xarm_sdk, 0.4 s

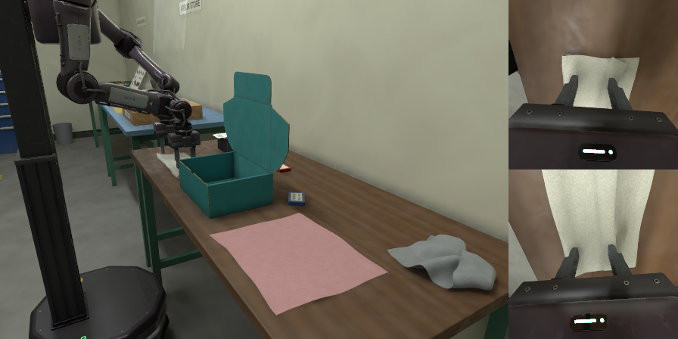R 369 -119 34, 0 0 -100, 100 0 0, 47. L 370 103 35, 0 0 -100, 100 0 0, 48. Base. Camera -10 -1341 446, 46 83 -33, 87 -49 0
right.set_servo_cartesian([368.6, -119.5, 33.9, -179.9, -0.2, 90.0])
right.set_gripper_position(365)
left.set_servo_cartesian([370.4, 103.2, 34.9, 179.9, 0.1, 90.2])
left.set_gripper_position(370)
base.move(0.0, 0.0, 0.0)

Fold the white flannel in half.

right.set_servo_cartesian([342.0, -123.0, 33.2, -179.9, -0.1, 89.9])
right.set_gripper_position(311)
left.set_servo_cartesian([345.0, 106.0, 33.9, 179.9, 0.1, 90.2])
left.set_gripper_position(309)
base.move(0.1, 0.1, 0.0)
